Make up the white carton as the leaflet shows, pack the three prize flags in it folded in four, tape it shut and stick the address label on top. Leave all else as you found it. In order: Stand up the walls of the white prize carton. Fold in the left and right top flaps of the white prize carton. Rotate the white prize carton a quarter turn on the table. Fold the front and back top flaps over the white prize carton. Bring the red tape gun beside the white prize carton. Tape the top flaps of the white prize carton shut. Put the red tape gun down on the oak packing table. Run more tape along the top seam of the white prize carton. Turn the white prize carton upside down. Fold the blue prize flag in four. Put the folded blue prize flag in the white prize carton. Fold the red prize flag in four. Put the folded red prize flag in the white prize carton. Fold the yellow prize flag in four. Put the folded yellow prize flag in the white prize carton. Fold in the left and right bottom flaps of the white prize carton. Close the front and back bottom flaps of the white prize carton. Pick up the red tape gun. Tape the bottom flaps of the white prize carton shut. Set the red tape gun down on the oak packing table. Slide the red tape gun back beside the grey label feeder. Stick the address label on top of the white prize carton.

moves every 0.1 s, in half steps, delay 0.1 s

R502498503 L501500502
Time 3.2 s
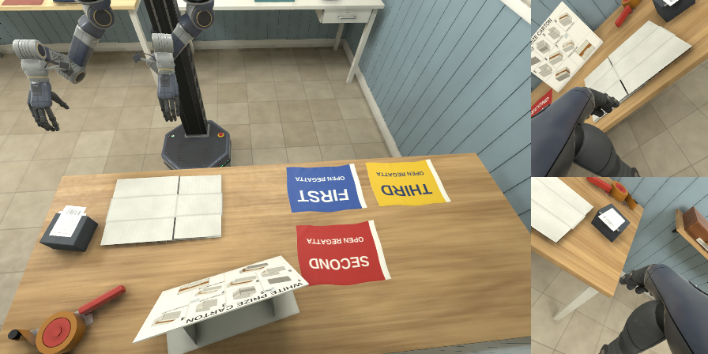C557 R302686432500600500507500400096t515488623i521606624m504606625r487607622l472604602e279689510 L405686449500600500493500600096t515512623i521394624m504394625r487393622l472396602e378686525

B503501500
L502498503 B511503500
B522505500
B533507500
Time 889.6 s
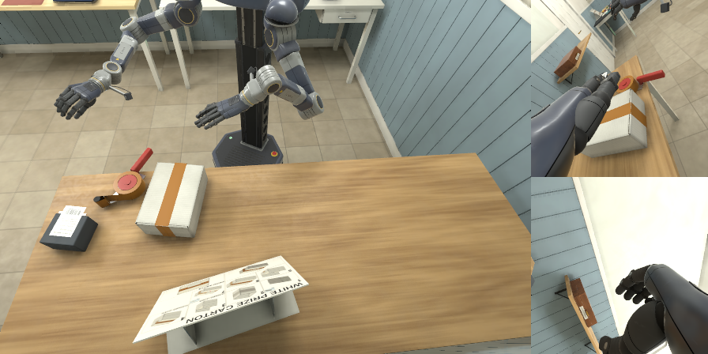C557 R328670419444546431522429434062t515508624i521585626m504585626r488586621l473588609e350663550 L465674417478597494594522525027t555396574i527357597m505350606r482355598l460376584e549682455

R505472506489492468500e508516504
R505472506488492474500e507516502
R506472505489494478500e507514502
R506474505491494484500e506510501
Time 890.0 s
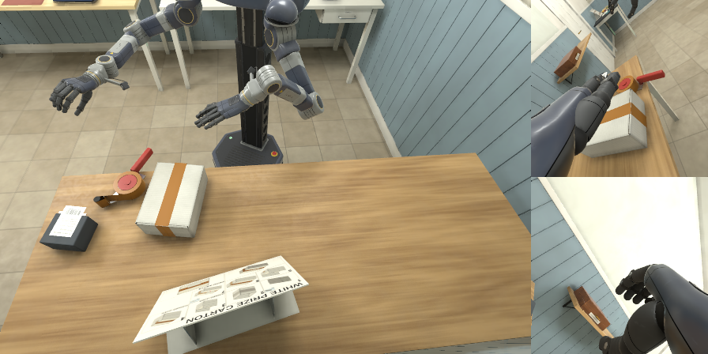C557 R330664420460551424509420441062t515508624i521585626m504585626r488586621l473588609e352666552 L465674417478597494594522525027t555396574i527357597m505350606r482355598l460376584e549682455

R505478506492496489500
R504484505494498492500
hold
hold
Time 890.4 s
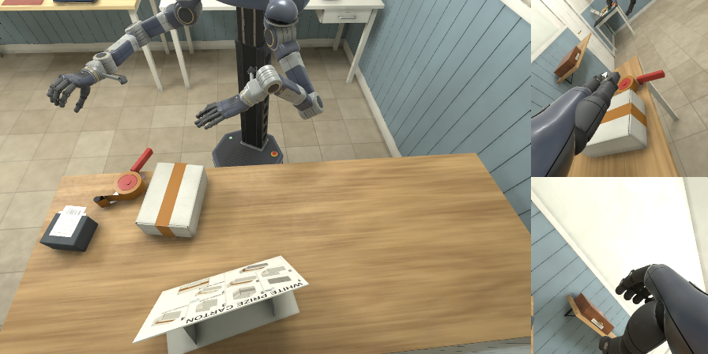C557 R331660420466550421503416445062t515508624i521585626m504585626r488586621l473588609e353668552 L465674417478597494594522525027t555396574i527357597m505350606r482355598l460376584e549682455

R501498502
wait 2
B501498502
B503493510
B505484522
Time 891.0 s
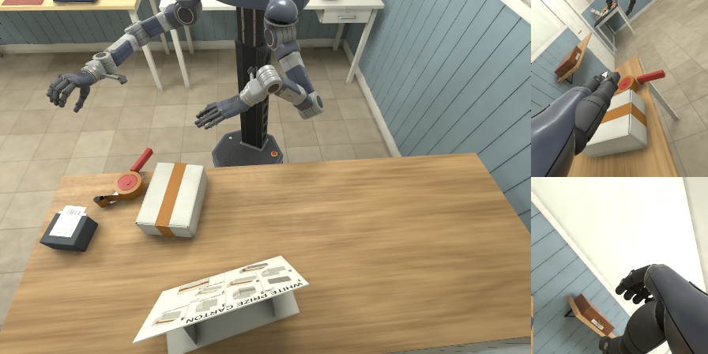C557 R331660420466550420504416446062t515508624i521585626m504585626r488586621l473588609e352668552 L466674417478597494594522525027t555396574i527357597m505350606r482355598l460376584e549682455

B509475535
B513467546
B516461555
B518456562
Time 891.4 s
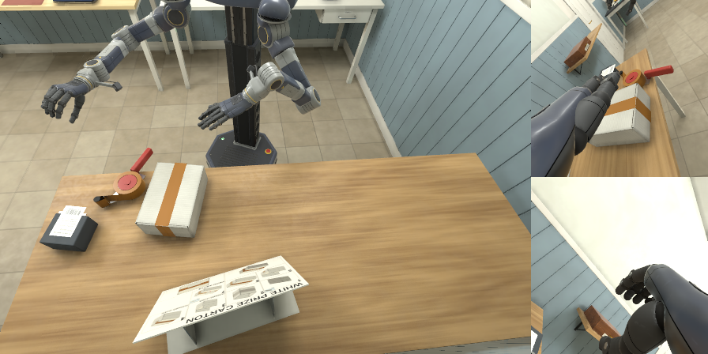C557 R334660404476550417510416446062t515508624i521585626m504585626r488586621l473588609e341668540 L468674417479597492590522536027t555396574i527357597m505350606r482355598l460376584e547682463

B519452568
B521449573
B522448575
B522448574
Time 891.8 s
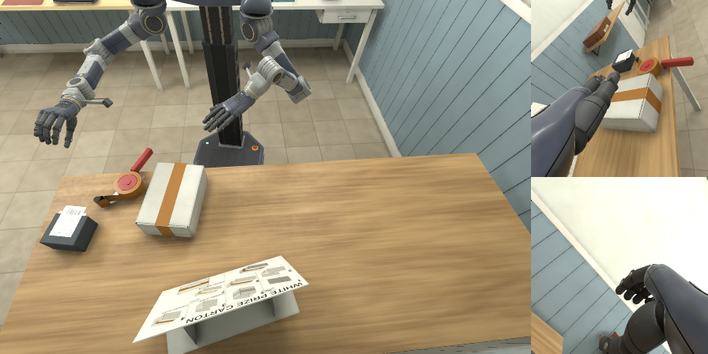C557 R344660372497550414523416451062t515508624i521585626m504585626r488586621l473588609e317668503 L471673418482597487579522557027t555396574i527357597m505350606r482355598l460376584e536682483

B520450571
B519453566
B517458560
B515464552
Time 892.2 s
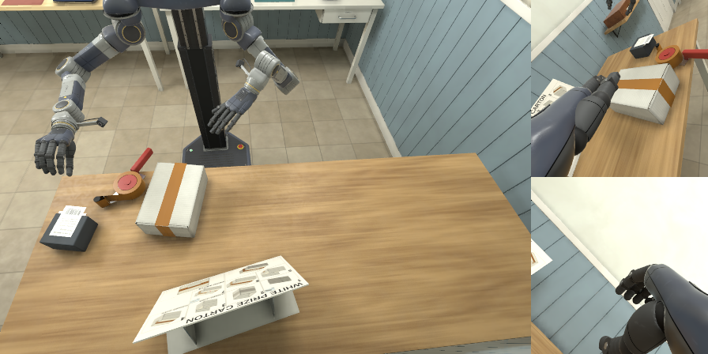C557 R357661350513550415532416456062t515508624i521585626m504585626r488586621l473588609e307668478 L473674419485598484567522571027t555396574i527357597m505350606r482355598l460376584e526682494

B511470542
B508478530
B505487518
B502495507
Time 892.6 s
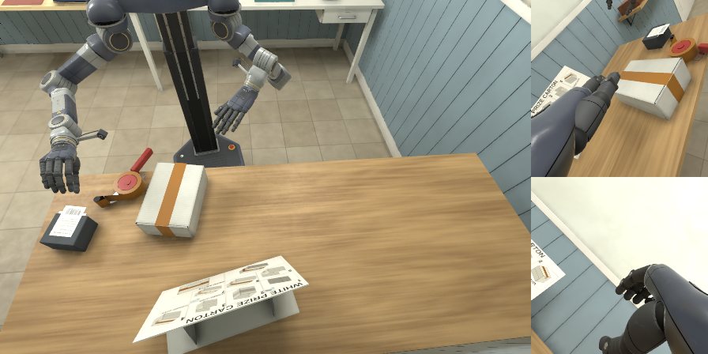C557 R367661338523550417537416460062t515508624i521585626m504585626r488586621l473588609e303667456 L475674420487598482558522578027t555396574i527357597m505350606r482355598l460376584e518682501

hold
hold
hold
hold
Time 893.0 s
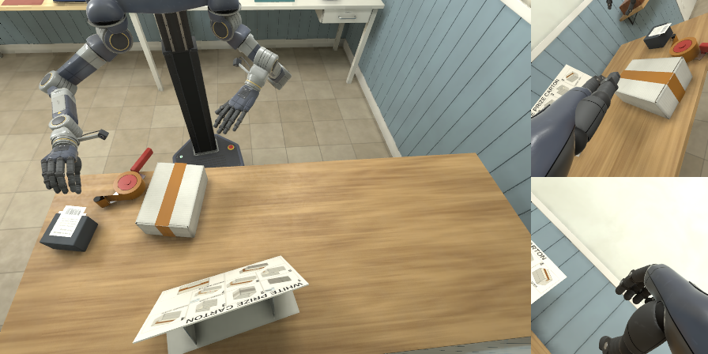C557 R369660338523550417537416460062t515508624i521585626m504585626r488586621l473588609e302668454 L476674420487597482558522579027t555396574i527357597m505350606r482355598l460376584e517682502

hold
hold
hold
hold
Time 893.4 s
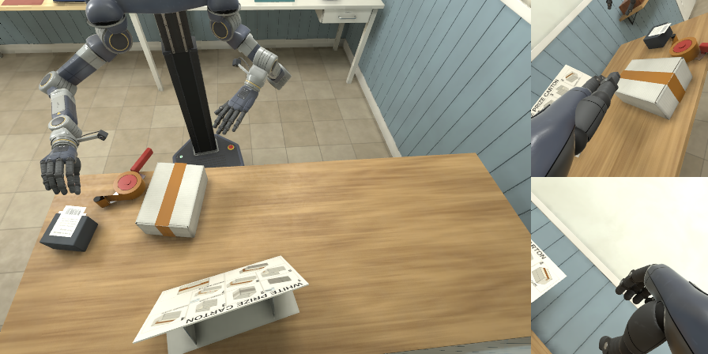C557 R368660337523550417537416460062t515508624i521585626m504585626r488586621l473588609e302668454 L475674420487598482558522579027t555396574i527357597m505350606r482355598l460376584e517682502

Rt500498500i500504499m500501499
Rt500486500i500516497m500510499r500505500l500501499
Rt498472495i500528492m500523495r499518497l499509496
Rt499464486i500535485m500533489r499532491l498522489
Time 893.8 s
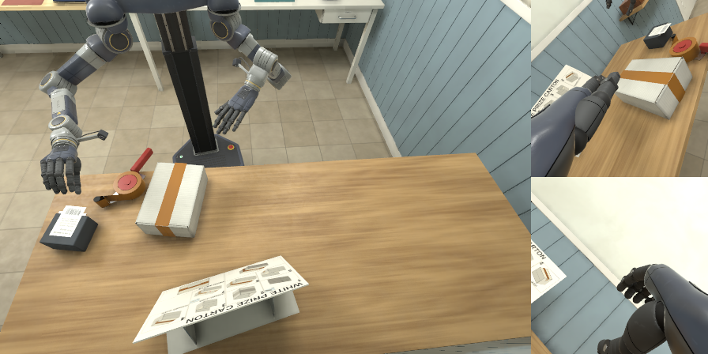C557 R368660338523550417537416460079t515499625i521596624m504592625r488589621l473588609e302668454 L475674420487597482558522579027t555396574i527357597m505350606r482355598l460376584e517682502

Rt500471484m500530487r500533488l498529482
Rt499484488i500516490r500527486l498524481
Rt501494494i500507495m501512493l499514486
Rt501497497r500506495l499507492
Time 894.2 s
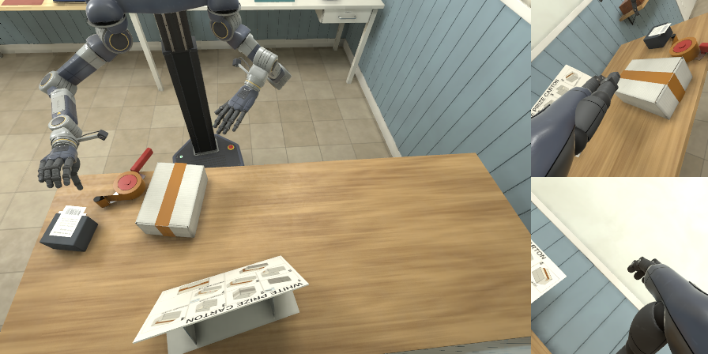C557 R368660338523550417537416460096t514466609i521628609m503625612r487628607l470620590e302668454 L475674420487597482558522579027t555396574i527357597m505350606r482355598l460376584e517682502

Rt501498498l499504496
R498498501m500501499
R493496498500504500500
R484490492499510498500
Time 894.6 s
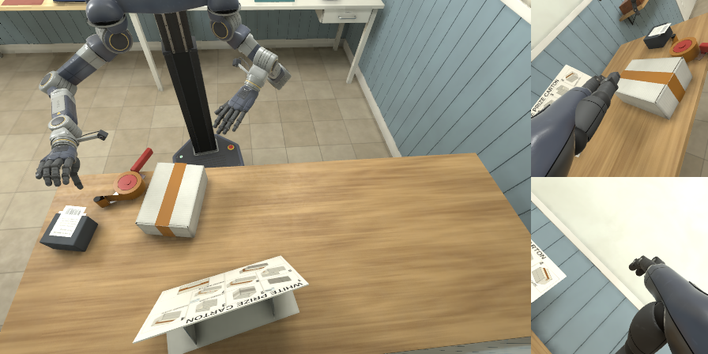C557 R368660337523550417537416460096t515464607i521630607m504631608r487631604l469625583e302668454 L475674420487597482558522579027t555396574i527357597m505350606r482355598l460376584e517682502

R473488488499516498500e509510496
R461490482501524502500e511512494
R453494481504528502500e511510492
R447502483510530503500e514512492
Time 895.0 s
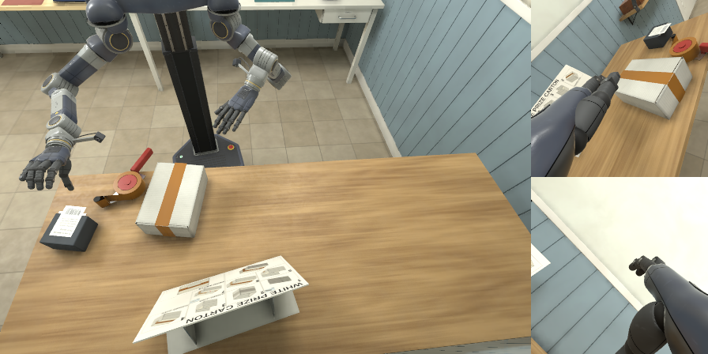C557 R360658333510551414531417454096t515464607i521630607m504631608r487631604l469625583e304669453 L475674420487597482558522579027t555396574i527357597m505350606r482355598l460376584e517682502

R442514486518532504500e517514489
R442530494526532505500e518516491
R448546504534526509500e520518490
R461560518544518512500e520518490
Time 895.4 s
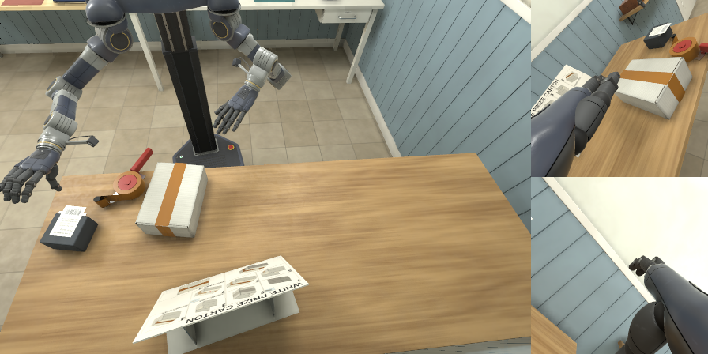C557 R347664331489564424520427435096t515464606i521630607m504631608r487631604l469625583e306672452 L475674420487597482558522579027t555396574i527357597m505350606r482355598l460376584e517682502

R477570533551508511500e522516489
R498574547557496512500e522516489
R516572561557482512500e522516489
R532566571556466510500e521516491
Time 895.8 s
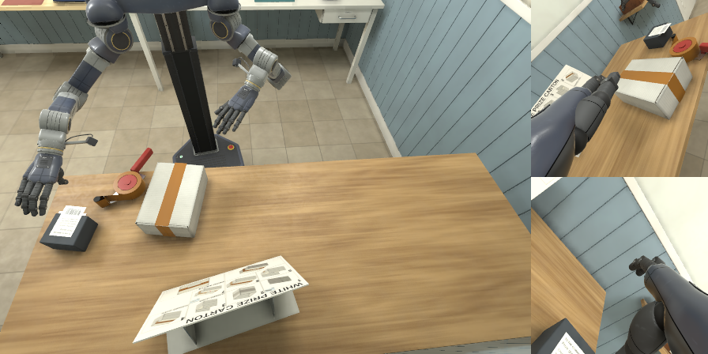C557 R343681340481588456524460411096t515464606i521630607m504631608r487631604l469625583e311676450 L475674420487597482558522579027t555396574i527357597m505350606r482355598l460376584e517682502

R543554580553456507500e521514491
R550540585547448502500e521512491
R551526587540440500500e520512493
R549512584530438497500e518510491
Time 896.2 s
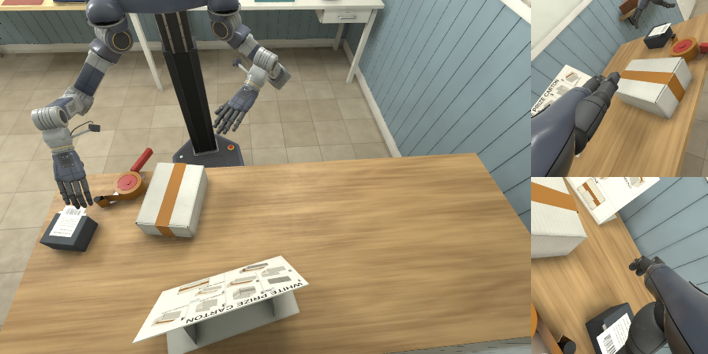C557 R355693362489599488562497422096t515464606i521630607m504631608r487631604l469625583e316680449 L475674420487597482558522579027t555396574i527357597m505350606r482355598l460376584e517682502

R544502577524440495500e515508493
R535496569517446492500e514506495
R526492558511454492500e511504494
R520492545507462492500e509504496
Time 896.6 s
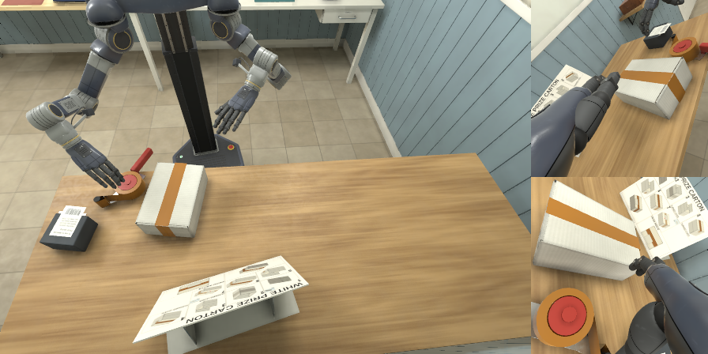C557 R363694376496600497587502451096t515464606i521630607m504631608r487631604l469625583e319682448 L475674420487597482558522579027t555396574i527357597m505350606r482355598l460376584e517682502

R513494533505472494500e508502494
R506496518505484496500
R502498509
R500498503
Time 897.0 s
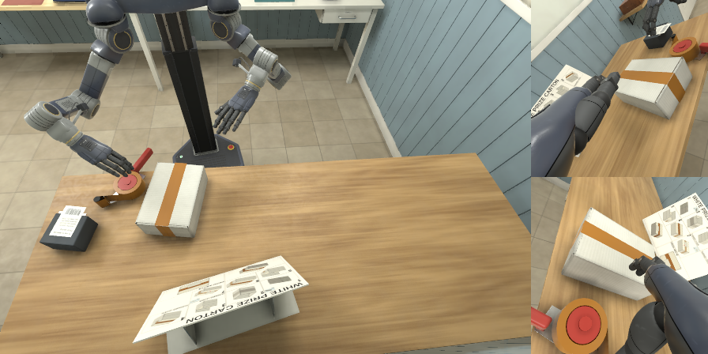C557 R366692382500600500595500468096t515464606i521630607m504631608r487631604l469625583e320683448 L475674420487597482558522579027t555396574i527357597m505350606r482355598l460376584e517682502

hold
hold
R502522503t500503503i500497503m500496503r500497503l501497504
R504544505t500505505i500495505m500495505r500495505l502496505
R502552506i500495504m500495504
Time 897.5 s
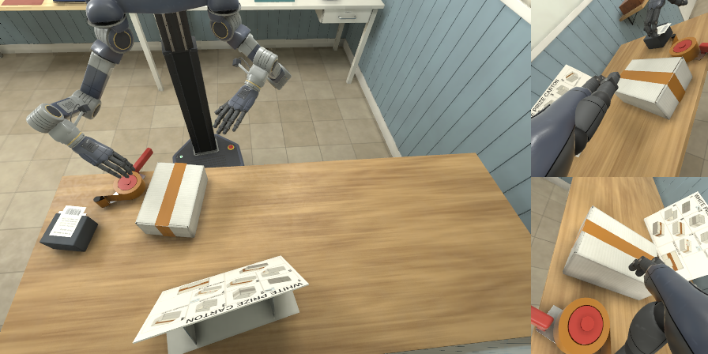C557 R366696382500600501595500467096t515465608i521628609m504628610r487629606l470623586e321684448 L475674420487597482558522579027t555396574i527357597m505350606r482355598l460376584e517682502

R502550506t500502502i500498501m500499500r500497503l501498502
R505550506t500505502i500496502m500498500
R503548508t500501500i500499501m500499501
R501528504t500502501i500499501m500499501
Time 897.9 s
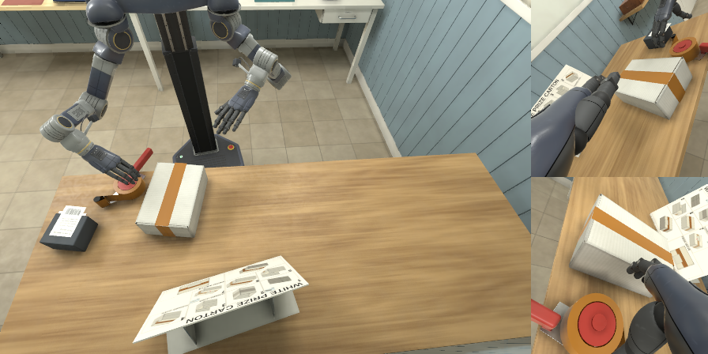C557 R367708383500600501594500467096t515470612i521623612m504625612r487625610l471620589e323689454 L475674420487597482558522579027t555396574i527357597m505350606r482355598l460376584e517682502

Rt500507504i500496502m500498501
Rt500499500i500501500m500500501
Rt500500501i500499501m500499501
R500502503t500496498i500501500m500499501r500498501l500499501
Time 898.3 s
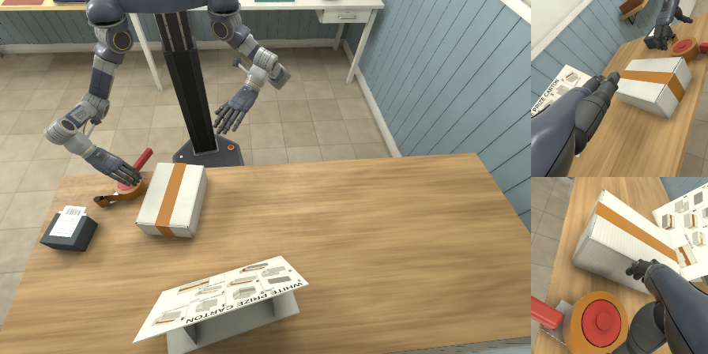C557 R367710383500600500594500467096t515472613i521623613m504624614r487625610l471620589e324691455 L475674420487597482558522579027t555396574i527357597m505350606r482355598l460376584e517682502

R500520503t501500500i500498501
R500538503t500505503i500496502m500498501r500497502l501498502
R500546500t500501501i500499501m499500500
R500546500t500507504i500496502m500498501r500497502l501497503
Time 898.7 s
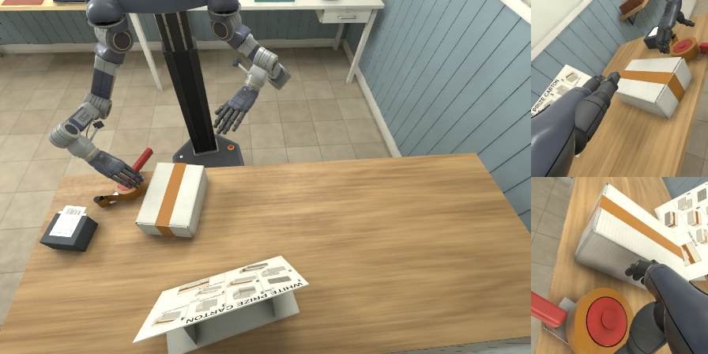C557 R367716383500600501594500467096t515474615i521620615m504622615r487623611l471619590e325693457 L475674420487597482558522579027t555396574i527357597m505350606r482355598l460376584e517682502

R500546503t500501500i500501499m500501500l500498502
R500542503t500508503i500495502m500497501
R500524503t500498499i500501500m500498502e500502507
R500508503t500504502i500499501m500498501
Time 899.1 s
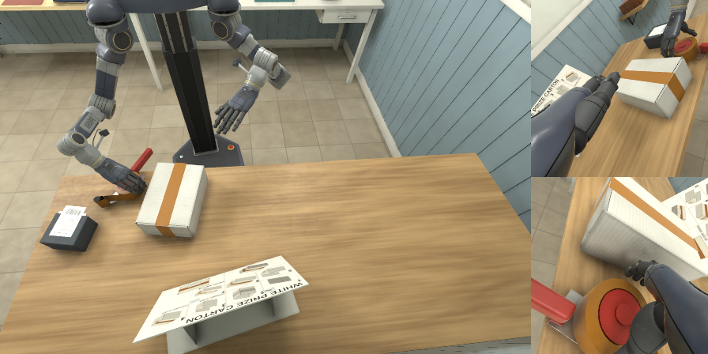C557 R367726383500600501594500467096t515479617i521617616m504621615r488620613l472617593e328696460 L475674420487597482558522579027t555396574i527357597m505350606r482355598l460376584e517682502

R498500501t500495498i500502500m500500501
Rt500504502i500499501m500499500r500496503l500496504
Rt500498499i500499501m500498502r500497502l500498502
Rt500502501i500495503m500496503r500496503l500496504
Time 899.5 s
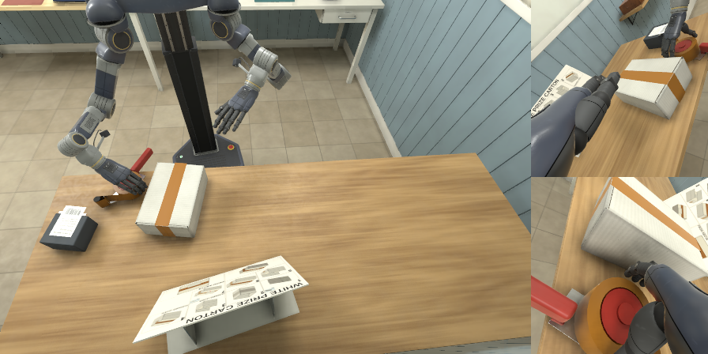C557 R367726383500600500594500467096t515479617i521618616m504620616r488618615l471615594e327695460 L475674420487597482558522579027t555396574i527357597m505350606r482355598l460376584e517682502

Rt500501501i500496503m500496503r500496503l500495504
Ri500496503m500496503r500496503l500495504
Rt500502502i500496503m500496503r500495503
Rt500502501i500495503m500496503r500494503l500493505
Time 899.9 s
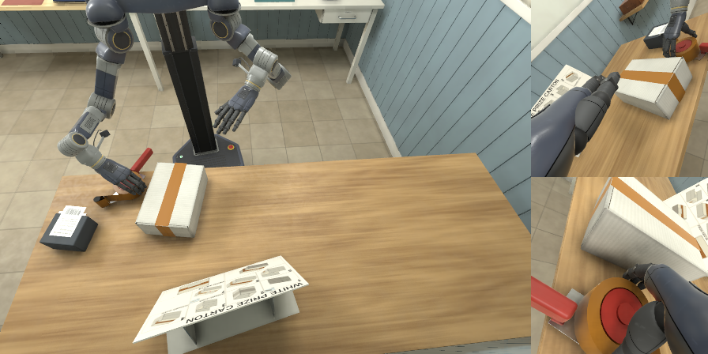C557 R367726383500600500594500467096t515480618i521613620m504615620r488614618l472609599e327695460 L475674420487597482558522579027t555396574i527357597m505350606r482355598l460376584e517682502

Rt500502501i500494503m500495503r500495503l500493504
Rt500504502i500494503m500495503r500495502
Rt500504502i500499500m500495502r500495501
Rt500504503m500495502r500495500l500501500
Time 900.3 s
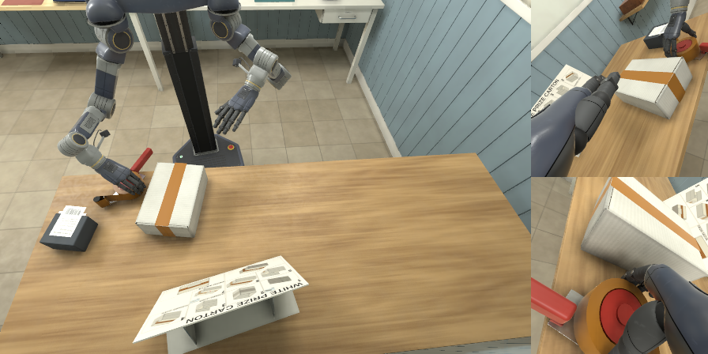C557 R367726383500600500594500467096t515483620i521609623m504609624r488607621l472602603e327695460 L475674420487597482558522579027t555396574i527357597m505350606r482355598l460376584e517682502

Rt500499500m500495501r500495500
Rm500496500r500495500l500505497
Rm500496500r500494500
Rm500495500r500494500l500503498
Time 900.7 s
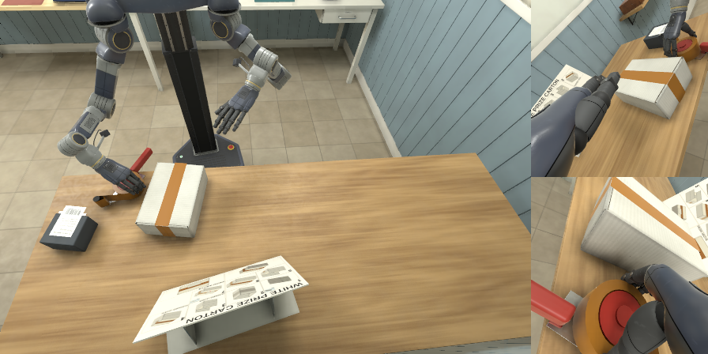C557 R367726383500600500594500467096t515481620i521609623m504603625r488600621l472605602e327695460 L475674420487597482558522579027t555396574i527357597m505350606r482355598l460376584e517682502

Rm500495500r500494500
Rt500512504i500493503m500499500r500501500l500499501
Rt500529506i500486504m500495500r500503500l500498501
Rt500544505i500479505m500490500l500498501
Rt500545504i499477505m500487501r500496501
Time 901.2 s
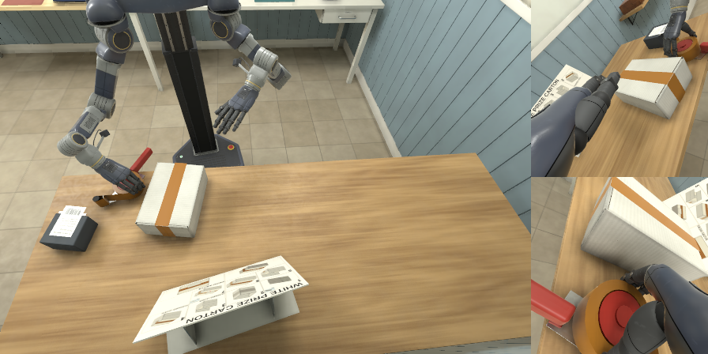C557 R367726383500600500594500467096t515483621i521607624m504602625r488599621l472604602e327695460 L475674420487597482558522578027t555396574i527357597m505350606r482355598l460376584e517682502

Ri499476505m500484501r500490501l500501499
Rt500540503m501482501
Rr501490501l500502499
hold
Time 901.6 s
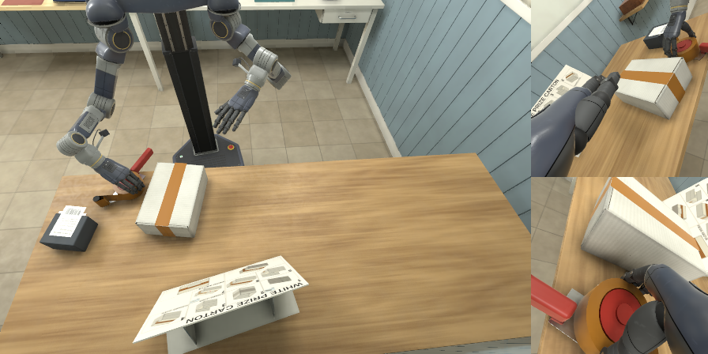C557 R366725383500600500594500467096t515487622i522606624m504604625r487600621l472604602e327695460 L475674420487597482558522578027t555396574i527357597m505350606r482355598l460376584e517682502

Ri498477505m501483500r502492501
hold
R501498502
R503494500t499541503r501491501l500499501
R506494498499492498500
R509494496497486500500
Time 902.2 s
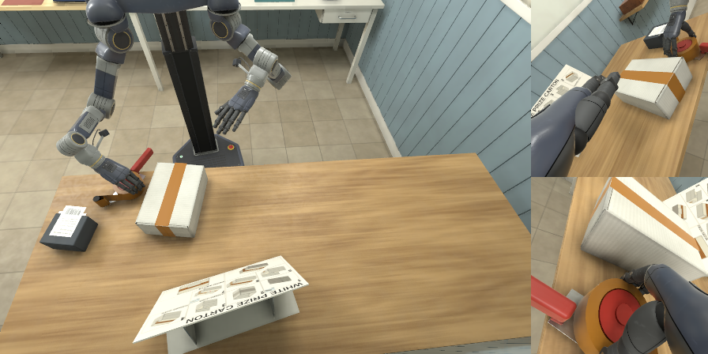C557 R367725383500600501595500467096t516486622i522607624m504603625r487599621l472605602e327695460 L475674420487597482558522579027t555396574i527357597m505350606r482355598l460376584e517682502

R510494493498484501500t498540503l500498501
R510494493500482500500
R510494493499482498500r502491501l500498501
R510496493497482500500t497540503l500497502
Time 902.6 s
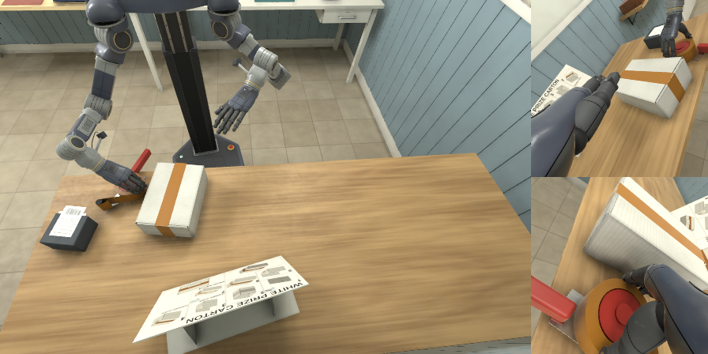C557 R369725381500600501598500479096t516487622i522607624m504603625r487599621l473601604e327692455 L475674420487597482558522579027t555396574i527357597m505350606r482355598l460376584e517682502

R510496493498482501500
R508496494500484500500i497477505l499498501
R505496496499490498500
R503496500
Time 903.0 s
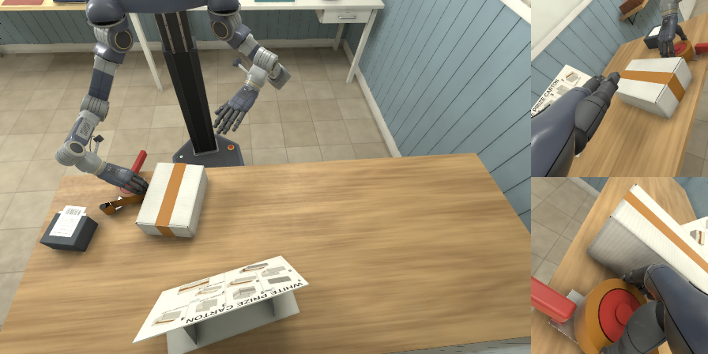C557 R371725379500600500600500493096t516487622i522607624m504603625r487599621l472598606e327689450 L475674420487597482558522579027t555396574i527357597m505350606r482355598l460376584e517682502

R501496502498500501500
R500496503t496539503r503490501
hold
hold
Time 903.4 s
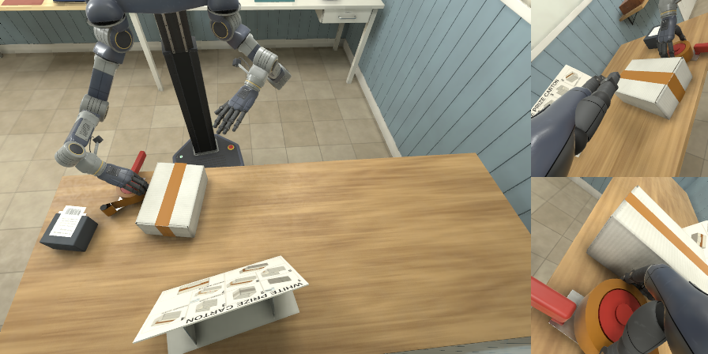C557 R371724379500600500600500494096t516487622i522607624m503603625r487599621l472597606e327689449 L475674420487597482558522579027t555396574i527357597m505350606r482355598l460376584e517682502

B504499500
B512496500
B521493500
B529490500
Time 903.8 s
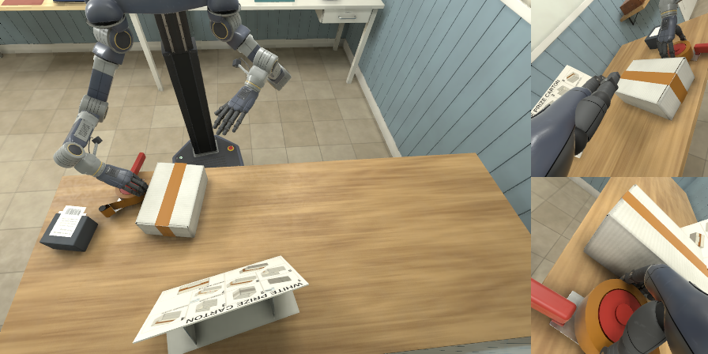C557 R371724376500600499600500494096t515487622i522607624m503603625r487600621l472597606e327689447 L475673417487597482558523578027t555396574i527357597m505350606r482355598l460376584e517682500

B536488500
B542486501
B547484501
B551482500
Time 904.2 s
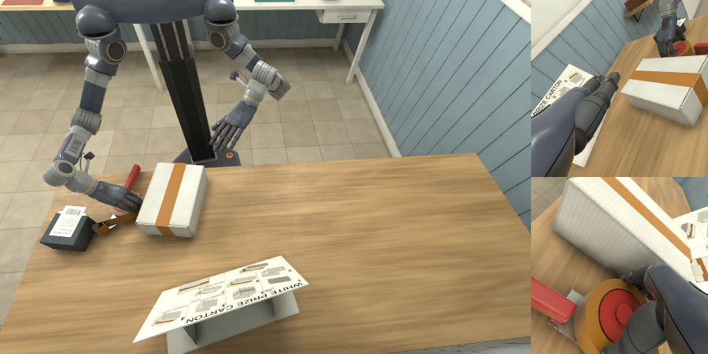C557 R370724355500600500600500494096t515487622i522607624m504603625r487600621l472597606e326689425 L474674396487597482558522579027t555396574i527357597m505350606r482355598l460376584e515682478

Rt496538503i496477505m502482501 B554481500
B555481501
B555482501
B553482500
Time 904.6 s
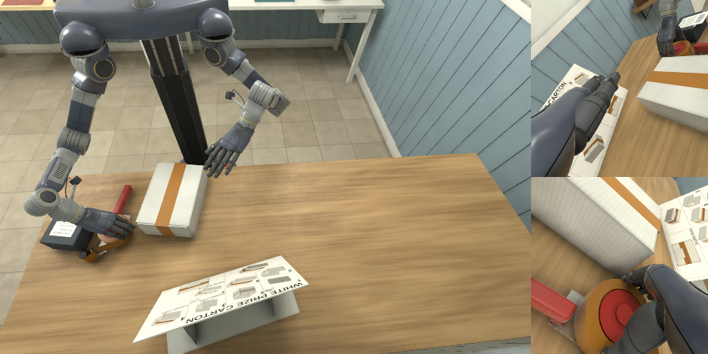C557 R369725332500600500600500494096t515487622i521607624m504603626r487600622l472597606e325689405 L473674373487598482558522579027t555396574i527357597m505350606r482355598l460376584e514682458

B551483500
B547484500
B542486500
B536488501
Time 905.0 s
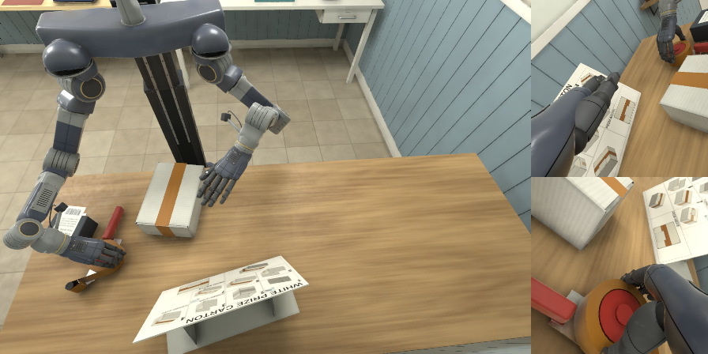C557 R368725308500600500600500494096t515487622i521607624m504603626r487600622l472597606e324689381 L472674350487598482558522579027t555396574i527357597m505350606r482355598l460376584e513682435

B529490501
B521492500
B512496500
hold
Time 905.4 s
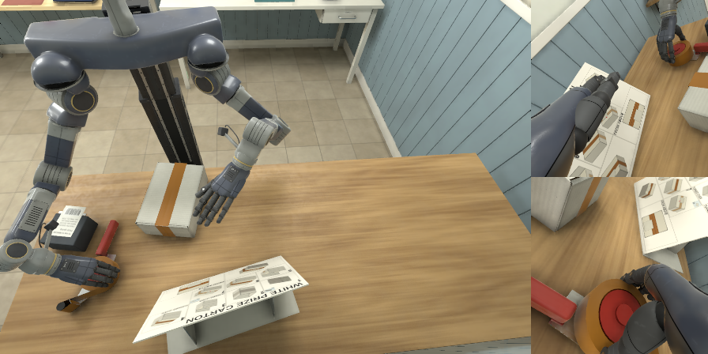C557 R367725296500600500600500494096t515487622i521607624m504603626r487600622l472597606e323689367 L471674337487598482557522579027t555396574i527357597m505350606r482355598l460376584e512682421

Rt496537503
hold
hold
hold
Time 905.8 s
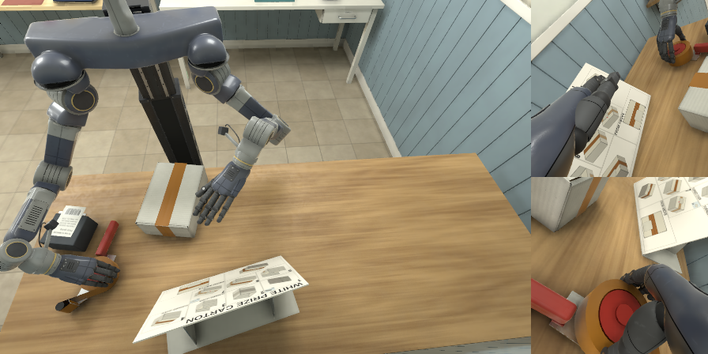C557 R368724297500600500600500494096t514487622i521607624m504603626r487600622l472597606e323689366 L471673338487597482557522579027t555396574i527357597m505350606r482355598l460376584e513682420

hold
hold
hold
R493496485500512500500t497536503r503489501
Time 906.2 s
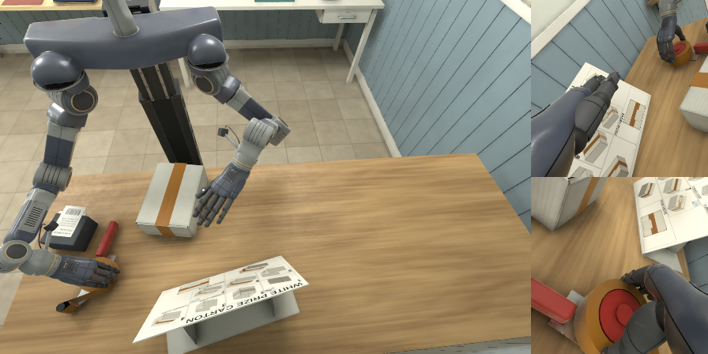C557 R367724296500600500600500494096t514487622i521607624m504603626r487600622l472597606e323689366 L471674337487598482557522579027t555396574i527357597m505350606r482355598l460376584e513682420

R489496466500524500500
R488496458498526501500
R488496458498526501500
R488496461498528501500
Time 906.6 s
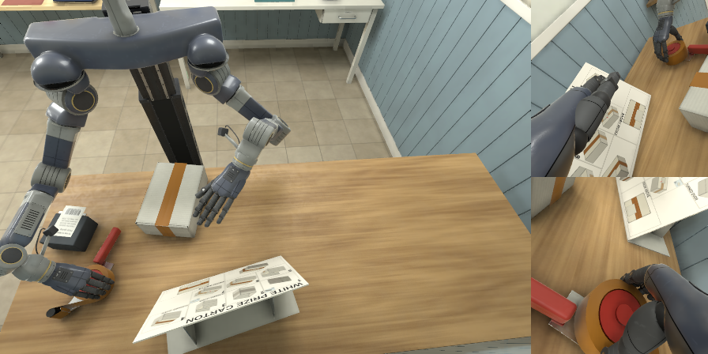C557 R365725288500600500598500478096t514487622i521607624m504603626r487600622l472597606e324688364 L471674337487597482557522579027t555396574i527357597m505350606r482355598l460376584e513682420

R488494461497528500500
R488496461499526498500
R488496461500526500500
R487496460498526501500
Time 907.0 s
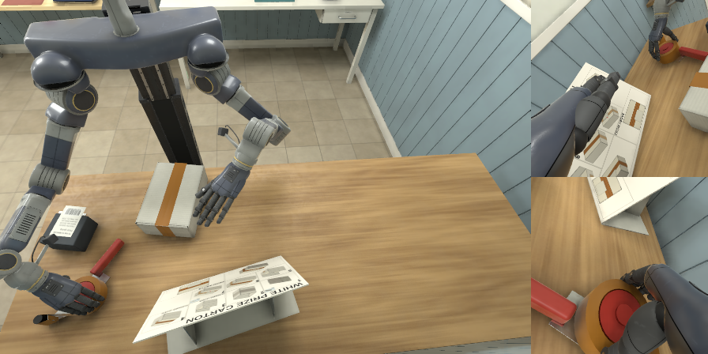C557 R363725279500600500591500458096t514487622i521607624m504603626r487600622l472597606e324686362 L471674337487597482557522579027t555396574i527357597m505350606r482355598l460376584e512682420

R487494460498528501500t498535503i496476505
R488494461498528501500
R490494460498526501500
R490494460498526501500
